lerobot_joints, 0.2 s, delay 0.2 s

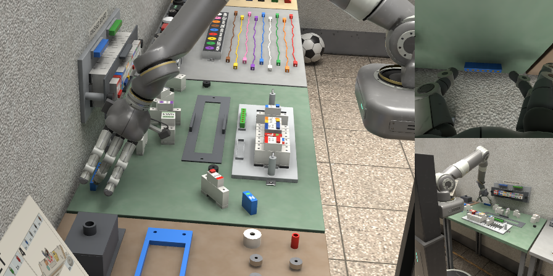R joints 9 56 36 91 -85 37 -30, 760 165 54, 44 1 -90, -3 100 0, 114, tips 0 -70 176, 30 122 159, 0 68 178, -30 124 157. Torso joints 822. Camera 417 1530 837, 7 -89 -45, -100 -9 4
{"j1.pos": 9.4, "j2.pos": 55.7, "j3.pos": 35.8, "j4.pos": 91.2, "j5.pos": -85.1, "j6.pos": 36.8, "j7.pos": -30.4, "grip.pos": 75, "thumb_x.pos": 0.0, "thumb_y.pos": -69.7, "thumb_z.pos": 176.3, "index_x.pos": 30.3, "index_y.pos": 122.2, "index_z.pos": 159.3, "middle_x.pos": 0.0, "middle_y.pos": 67.8, "middle_z.pos": 177.9, "ring_x.pos": -30.3, "ring_y.pos": 124.2, "ring_z.pos": 157.1, "t1.pos": 821.6}

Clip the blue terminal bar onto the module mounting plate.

{"j1.pos": 8.3, "j2.pos": 59.1, "j3.pos": 34.7, "j4.pos": 87.4, "j5.pos": -85.3, "j6.pos": 36.4, "j7.pos": -31.3, "grip.pos": 74, "thumb_x.pos": 0.0, "thumb_y.pos": -67.9, "thumb_z.pos": 175.8, "index_x.pos": 30.3, "index_y.pos": 126.0, "index_z.pos": 156.4, "middle_x.pos": 0.0, "middle_y.pos": 65.3, "middle_z.pos": 177.8, "ring_x.pos": -30.3, "ring_y.pos": 124.3, "ring_z.pos": 157.0, "t1.pos": 821.7}
